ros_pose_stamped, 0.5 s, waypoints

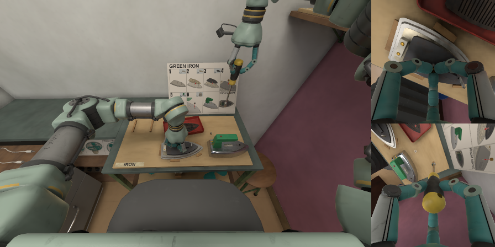R 594 -205 336, 0 0 -100, 61 -79 0, 25, tips 0 -20 144, 18 10 144, -17 10 144. L 419 36 44, 1 0 -100, 90 -43 0, 6, tips 0 11 133, 10 -4 132, -10 -5 132. Base. Camera 106 -1 560, 67 0 -75, 0 -100 0
right_pose: {position: {x: 0.5939, y: -0.2047, z: 0.3361}, orientation: {x: 0.946, y: 0.323, z: -0.001, w: 0.000}}
right_gripper: {position: 0.0247}
right_thumb: {thumb_x: 0.0000, thumb_y: -0.0201, thumb_z: 0.1442}
right_index: {index_x: 0.0184, index_y: 0.0103, index_z: 0.1439}
right_middle: {middle_x: -0.0170, middle_y: 0.0102, middle_z: 0.1443}
left_pose: {position: {x: 0.4192, y: 0.0360, z: 0.0441}, orientation: {x: 0.845, y: 0.535, z: 0.003, w: 0.000}}
left_gripper: {position: 0.0060}
left_thumb: {thumb_x: 0.0000, thumb_y: 0.0115, thumb_z: 0.1327}
left_index: {index_x: 0.0097, index_y: -0.0044, index_z: 0.1320}
left_middle: {middle_x: -0.0096, middle_y: -0.0049, middle_z: 0.1319}
base: {forward: 0.0000, left: 0.0000, turn_left: 0.000}

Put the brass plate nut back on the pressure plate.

right_pose: {position: {x: 0.5941, y: -0.2046, z: 0.3364}, orientation: {x: 0.946, y: 0.323, z: -0.001, w: 0.000}}
right_gripper: {position: 0.0096}
right_thumb: {thumb_x: -0.0020, thumb_y: -0.0021, thumb_z: 0.1342}
right_index: {index_x: -0.0186, index_y: -0.0027, index_z: 0.1159}
right_middle: {middle_x: 0.0210, middle_y: -0.0057, middle_z: 0.1143}
left_pose: {position: {x: 0.4186, y: 0.0355, z: 0.0411}, orientation: {x: 0.845, y: 0.535, z: 0.003, w: 0.000}}
left_gripper: {position: 0.0000}
left_thumb: {thumb_x: 0.0000, thumb_y: 0.0092, thumb_z: 0.1315}
left_index: {index_x: 0.0061, index_y: -0.0029, index_z: 0.1295}
left_middle: {middle_x: -0.0061, middle_y: -0.0029, middle_z: 0.1297}
base: {forward: 0.0001, left: -0.0002, turn_left: 0.000}
